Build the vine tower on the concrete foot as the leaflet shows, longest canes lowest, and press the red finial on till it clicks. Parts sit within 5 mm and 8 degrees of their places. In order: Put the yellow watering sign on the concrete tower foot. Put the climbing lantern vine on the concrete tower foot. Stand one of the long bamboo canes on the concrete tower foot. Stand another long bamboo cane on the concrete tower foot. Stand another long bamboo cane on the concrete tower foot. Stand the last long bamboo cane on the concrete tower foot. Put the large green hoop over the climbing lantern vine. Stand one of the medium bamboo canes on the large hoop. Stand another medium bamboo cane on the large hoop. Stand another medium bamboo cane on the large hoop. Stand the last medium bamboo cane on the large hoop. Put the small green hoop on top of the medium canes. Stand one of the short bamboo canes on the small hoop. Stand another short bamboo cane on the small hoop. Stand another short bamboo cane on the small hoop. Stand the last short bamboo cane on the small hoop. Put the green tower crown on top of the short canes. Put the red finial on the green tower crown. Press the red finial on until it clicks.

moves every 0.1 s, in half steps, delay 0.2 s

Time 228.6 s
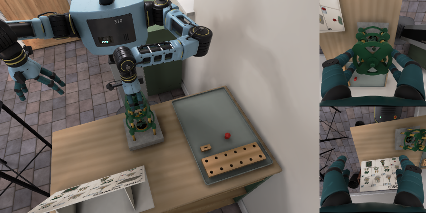C554 R391626362500600500599500517112t519434631i519566631m481566631r481434631e335597408 L464667380500600500471500596074t519544631i519455631m481454631r481545631e531622416

hold
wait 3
L503500503
hold
hold
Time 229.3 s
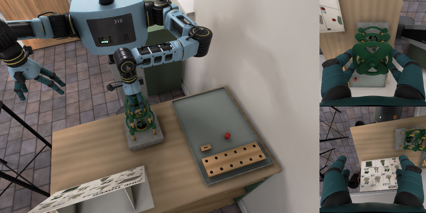C554 R391626362500600500599500517112t519434631i519566631m481566631r481434631e335597408 L464667380500600500471500596074t519544631i519455631m481454631r481545631e531622416

hold
Lt500493500i500512500m500512500r500488500
Lt500498500i500504500m500504500r500496500
Lt500501500i500499500m500499500r500501500
Lt500503500i500497500m500497500r500503500
Lt500505500i500495500m500495500r500505500
Lt500512500i500489500m500489500r500511500
Lt500509500i500491500m500492500r500509500
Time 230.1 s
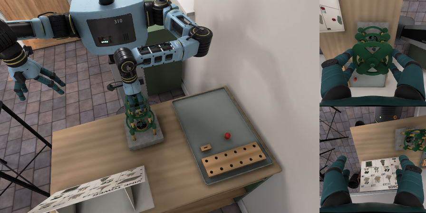C554 R391626362500600500599500517112t519434631i519566631m481566631r481434631e335597408 L465667380500600500471500596079t519547631i519452631m481452631r481547631e531622416

Li500495500m500495500r500506500
L501494502m500499500
L501476502
L502454501
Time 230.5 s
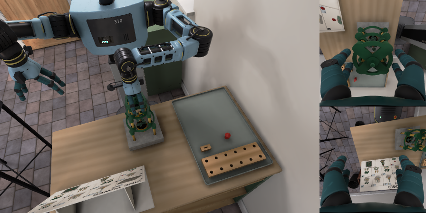C554 R391626362500600500599500517112t519434631i519566631m481566631r481434631e335597408 L465667380500600500471500596096t519556631i519444631m481444631r481556631e531622416

L511438503
L525440501
L559462496
L589492492t500494500i500506500m500506500r500494500
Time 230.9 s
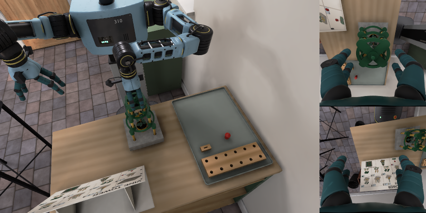C554 R391626362500600500599500517112t519434631i519566631m481566631r481434631e335597408 L465660380500600500471500596096t519556631i519444631m481444631r481556631e531620416

L615522488t500488500i500512500m500512500r500488500
L624544490t500488500i500512500m500512500r500488500e566518558
L626556489t500489500i500511500m500512500r500488500
L624564490t500488500i500511500m500512500r500488500
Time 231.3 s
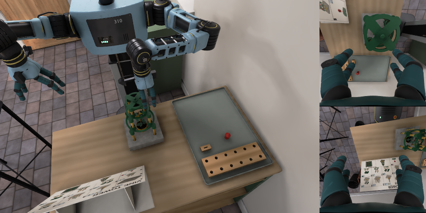C554 R391626362500600500599500517112t519434631i519566631m481566631r481434631e335597408 L480659378499600500471500596082t519548631i519451631m481451631r481549631e539620421

L620566489t500488500i500512500m500512500r500488500
L620566489t500489500i500512500m500512500r500488500
L620566489t500498500i500503500m500503500r500497500
L621566489t500494499i500509499m500509499r500491499
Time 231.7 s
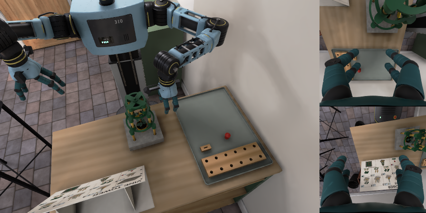C554 R391626362500600500599500517112t519434631i519566631m481566631r481434631e335597408 L502670375499600500471499596055t519534631i519464631m481464631r481536631e550624433

L621566489t500498500i500503500m500503500r500497500
L621566487t500494499i500508499m500508499r500492499e515512531
L619566487t500498500i500503500m500503500r500497500e511512524
L619566487t500501500i500499500m500499500r500501500e507510517
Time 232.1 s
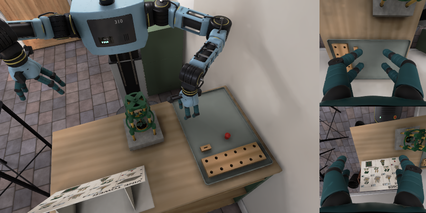C554 R391626362500600500599500517112t519434631i519566631m481566631r481434631e335597408 L523682373499600501471499596042t519529631i519471631m481471631r481529631e555628441

L618568490i500498500
L618568490m500498500
L615572488r500501500
L611578487
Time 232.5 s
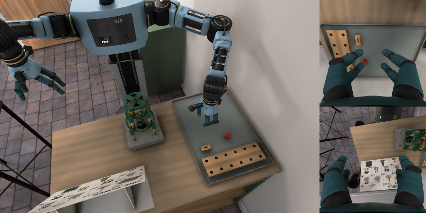C554 R391626362500600500599500517112t519434631i519566631m481566631r481434631e335597408 L544693370499600501471499596041t519529631i519471631m481472631r481528631e557630445

L601588488
L587594490
L559588494
L532572495
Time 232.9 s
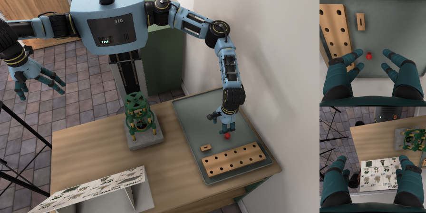C554 R391626362500600500599500517112t519434631i519566631m481566631r481434631e335597408 L563708368499600501471499596042t519529631i519471631m481471631r481529631e555635443

L510544497
hold
L496504501
hold
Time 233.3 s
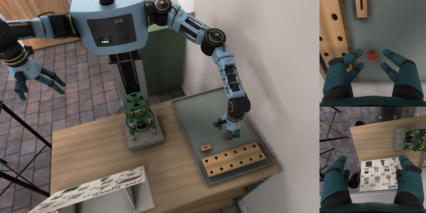C554 R391626362500600500599500517112t519434631i519566631m481566631r481434631e335597408 L569720367499600501471499596042t519529631i519471631m481471631r481529631e550641438

hold
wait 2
L496498501
L496496501
L496496501
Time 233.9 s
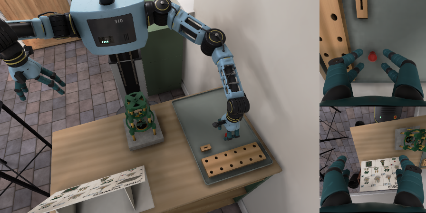C554 R391626362500600500599500517112t519434631i519566631m481566631r481434631e335597408 L569720367500600500471500596042t519529631i519471631m481471631r481529631e550641438

hold
hold
L499518502
L499540502
